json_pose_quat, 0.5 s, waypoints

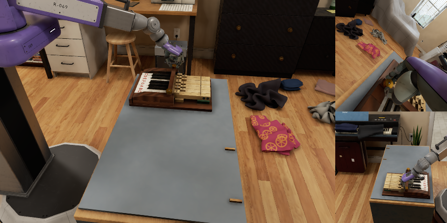R 600 348 100, -1 1 -100, 99 14 -1, 16, tips 13 31 122, 24 62 123, 6 61 123, -8 29 65, -17 31 57. Base. Camera 699 -758 663, -9 79 -61, 99 12 0
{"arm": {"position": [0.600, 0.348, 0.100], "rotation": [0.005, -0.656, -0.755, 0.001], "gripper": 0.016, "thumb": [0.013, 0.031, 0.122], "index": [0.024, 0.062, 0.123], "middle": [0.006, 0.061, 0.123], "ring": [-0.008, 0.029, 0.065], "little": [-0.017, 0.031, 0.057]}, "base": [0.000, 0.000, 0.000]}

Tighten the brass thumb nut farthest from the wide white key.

{"arm": {"position": [0.599, 0.350, 0.101], "rotation": [-0.001, -0.943, -0.333, -0.002], "gripper": 0.001, "thumb": [0.020, 0.049, 0.116], "index": [0.023, 0.054, 0.121], "middle": [0.006, 0.053, 0.120], "ring": [-0.008, 0.029, 0.064], "little": [-0.016, 0.031, 0.057]}}
